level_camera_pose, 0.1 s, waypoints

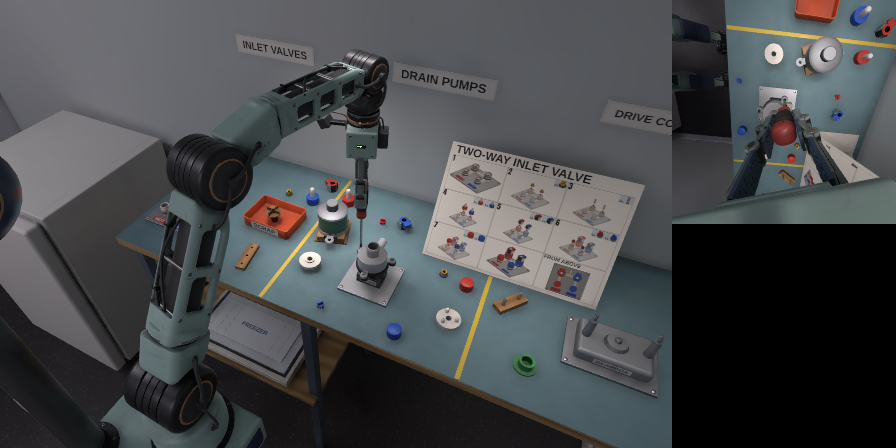R 42 622 777, -1 100 -1, 10 1 99, 31. Base. Camera 868, -1 68 74, 100 2 0
R510655444499600499510501599031 B500500500

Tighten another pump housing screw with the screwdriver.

R511656445499600500582501557000
